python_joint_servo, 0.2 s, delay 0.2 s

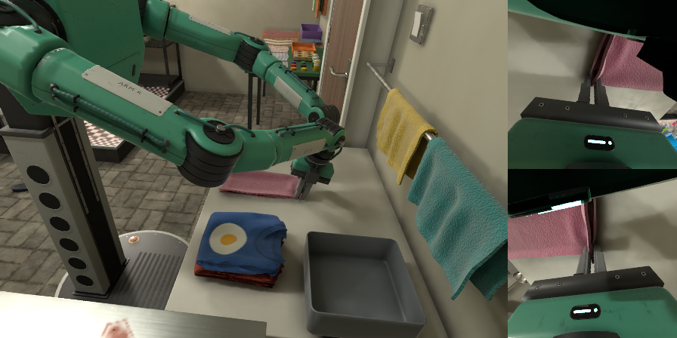R joints 65 7 -84 57 78 -87 -41, 635 -11 16, -23 0 -97, 97 1 -23, 7. L joints 70 18 -92 65 83 -81 -41, 645 93 17, -17 0 -99, -99 -1 17, 8. Torso joints 685. Base. Camera 561 -734 571, -8 83 -55, 99 11 3
right.servo_j([1.140, 0.124, -1.465, 0.992, 1.357, -1.525, -0.715])
right.gripper.move(0.007)
left.servo_j([1.214, 0.307, -1.607, 1.138, 1.441, -1.411, -0.712])
left.gripper.move(0.008)
torso.move(0.685)
base.move(0.000, 0.000, 0.000)

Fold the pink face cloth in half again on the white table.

right.servo_j([1.168, 0.181, -1.489, 1.141, 1.333, -1.504, -0.619])
left.servo_j([1.240, 0.363, -1.607, 1.277, 1.390, -1.393, -0.630])
left.gripper.move(0.005)
